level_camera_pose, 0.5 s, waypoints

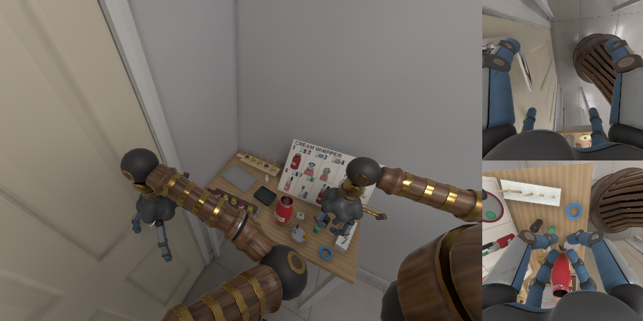R 336 651 351, 0 100 0, -98 0 -21, 31, tips 0 -25 179, 25 0 179, 0 25 179, -25 0 179. L -243 590 315, 0 100 0, 98 0 19, 195, tips 0 110 179, 110 0 179, 0 -110 179, -110 0 179. Base. Camera 811, 0 68 73, 100 0 0
R584663338500600500402500479031t500500500i500500500m500500500r500500500 L439648329500600500598500519195t500500500i500500500m500500500r500500500 B500500500

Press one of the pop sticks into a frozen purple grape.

R605675331500600500402500481031t500500499i501500499
